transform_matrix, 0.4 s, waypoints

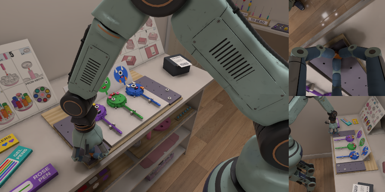R 420 164 22, -1 -1 -100, 95 31 -1, 10, tips 0 -14 131, 12 6 133, -11 6 132. Base. Camera 60 393 606, 44 -65 -62, -80 -59 4
matrix: -0.310 0.951 -0.009 0.420 0.951 0.310 -0.006 0.164 -0.003 -0.010 -1.000 0.022; gripper: 0.010; thumb: 0.000 -0.014 0.131; index: 0.012 0.006 0.133; middle: -0.011 0.006 0.132
base: 0.000 0.000 0.000

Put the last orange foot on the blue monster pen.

matrix: -0.310 0.951 -0.009 0.420 0.951 0.310 -0.006 0.164 -0.003 -0.010 -1.000 0.036; gripper: 0.000; thumb: 0.000 -0.011 0.130; index: 0.005 0.003 0.128; middle: -0.006 0.004 0.130
